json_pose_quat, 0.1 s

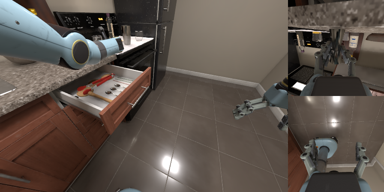R 515 -241 86, -1 0 -100, 0 -100 0, 104. L 663 637 199, 25 93 -26, -97 26 0, 28. Camera 150 37 384, 69 33 -64, 43 -90 0
{"right": {"position": [0.515, -0.241, 0.086], "rotation": [0.002, 1.000, 0.000, -0.004], "gripper": 0.104}, "left": {"position": [0.663, 0.637, 0.199], "rotation": [0.484, -0.483, 0.629, 0.370], "gripper": 0.028}}

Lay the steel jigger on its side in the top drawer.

{"right": {"position": [0.514, -0.241, 0.086]}, "left": {"position": [0.662, 0.633, 0.207], "rotation": [0.485, -0.483, 0.628, 0.370], "gripper": 0.000}}
